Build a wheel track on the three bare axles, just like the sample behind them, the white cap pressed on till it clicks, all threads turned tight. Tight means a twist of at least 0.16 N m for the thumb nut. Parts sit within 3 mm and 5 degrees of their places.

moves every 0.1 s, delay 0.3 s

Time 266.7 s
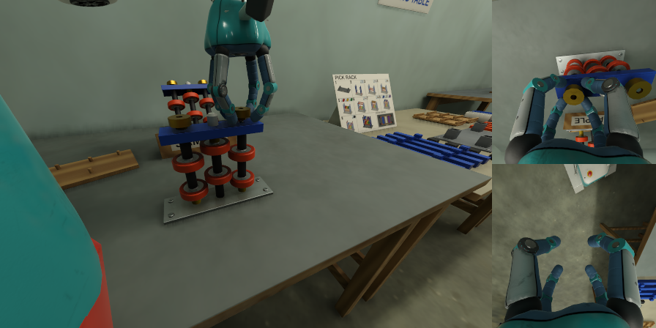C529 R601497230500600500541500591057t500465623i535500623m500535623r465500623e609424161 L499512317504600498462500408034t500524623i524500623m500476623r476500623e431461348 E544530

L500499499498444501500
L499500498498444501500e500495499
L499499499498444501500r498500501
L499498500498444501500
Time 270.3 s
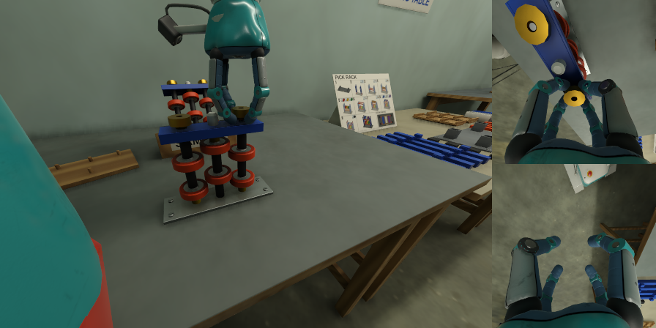C529 R601497230500600500541500591057t500465623i535500623m500535623r465500623e609424161 L499513317504600498437504578021t500518623i517500623m500483623r482500623e431455347 E544530

L500497500502557498500i482501490
L501497499502557498500i482501490r520501489
L501497499502556498500i482501490r520501489e500500500
L501497499502556498500
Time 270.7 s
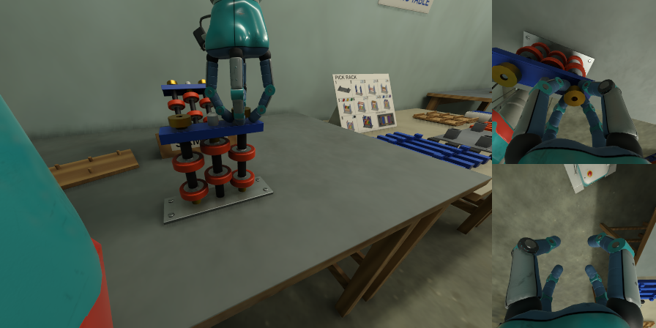C529 R601497230500600500541500591057t500465623i535500623m500535623r465500623e609424161 L499513317503600498503502600021t500518623i517500623m500483623r482500623e431456347 E544530

L501497499502557498500
L501497499502557498500
L501497499502557498500
L501497499502557498500t500487493i481501490r519501490e500501500
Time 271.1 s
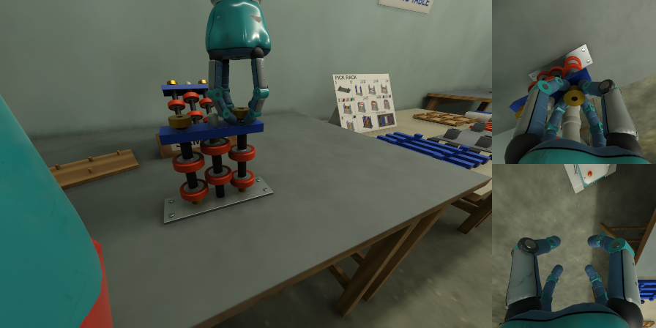C529 R601497230500600500541500591057t500465623i535500623m500535623r465500623e609424161 L499513317503600498582498557021t500518623i517500622m500483623r483500623e431457347 E544530

L501497499502557498500
L501497499502557498500
L501497499502557498500
L501497499502557498500
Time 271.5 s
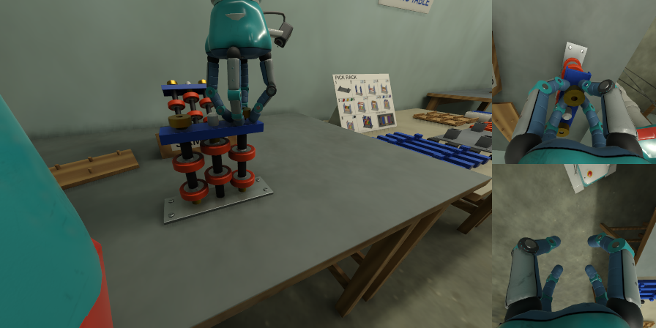C529 R601497230500600500541500591057t500465623i535500623m500535623r465500623e609424161 L499513317503600498597496478021t500518623i517500623m500483622r483500623e431459348 E544530

L501497499502557498500e500500500
L501497499502557498500i481501489r519501490
L500497499502557498500i481501489m500519490r518501490
L501497499501549498500i481501489r518501490
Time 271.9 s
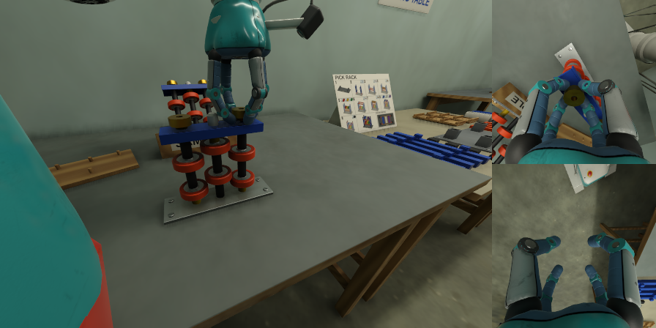C529 R601497230500600500541500591057t500465623i535500623m500535623r465500623e609424161 L499513317503600498558496419021t500518623i518500623m500483623r483500623e431460348 E544530

L501497499501535499500i481501489r518501490
L500497499501524499500i481501489r519501490
L500497499501520499500i481501489r519501490
L500497499500519499500i481501489r519501490
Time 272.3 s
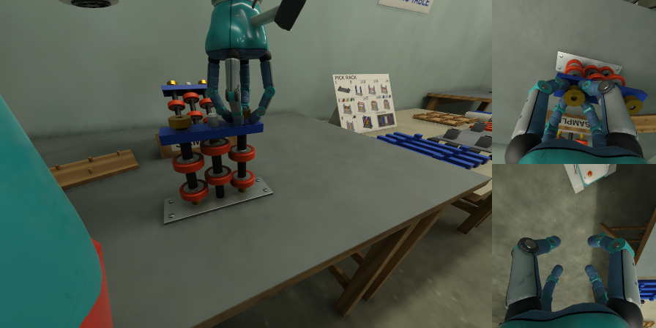C529 R601498230500600500541500591057t500465623i535500623m500535623r465500623e609424161 L499514317503600498477498403021t500518623i517500623m500483623r483500622e432462348 E544530

L500497499500519499500i481501489r519501490
L500497499501527498500i481501489r519501491e499498499
L500497499502542498500i481501489r518501491
L500497499502552498500i481501490r518501491
